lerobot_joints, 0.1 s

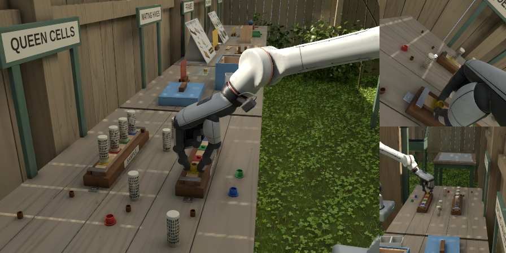R joints 16 -15 122 8 40 -40, 543 -72 60, 7 -1 -100, 100 3 7, 4, tips 21 47 176, 23 81 177, 9 64 90, -14 61 80, -31 59 72. Torso joints 302. Camera 365 719 471, 21 -91 -36, -97 -23 0
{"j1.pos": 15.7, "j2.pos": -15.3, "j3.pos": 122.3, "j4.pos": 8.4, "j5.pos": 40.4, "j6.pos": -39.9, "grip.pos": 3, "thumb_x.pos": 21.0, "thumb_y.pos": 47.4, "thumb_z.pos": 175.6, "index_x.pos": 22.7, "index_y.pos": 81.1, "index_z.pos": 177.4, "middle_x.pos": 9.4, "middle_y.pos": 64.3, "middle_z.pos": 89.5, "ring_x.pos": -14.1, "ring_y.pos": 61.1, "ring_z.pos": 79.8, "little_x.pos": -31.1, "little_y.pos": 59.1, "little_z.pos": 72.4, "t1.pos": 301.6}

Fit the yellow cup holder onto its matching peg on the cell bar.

{"j1.pos": 15.8, "j2.pos": -14.4, "j3.pos": 124.5, "j4.pos": 10.4, "j5.pos": 37.6, "j6.pos": -40.8, "grip.pos": 0, "thumb_x.pos": 22.5, "thumb_y.pos": 55.8, "thumb_z.pos": 174.6, "index_x.pos": 24.2, "index_y.pos": 73.5, "index_z.pos": 175.4, "middle_x.pos": 9.3, "middle_y.pos": 64.2, "middle_z.pos": 89.3, "ring_x.pos": -14.5, "ring_y.pos": 60.8, "ring_z.pos": 79.9, "little_x.pos": -30.4, "little_y.pos": 58.7, "little_z.pos": 72.9, "t1.pos": 300.2}
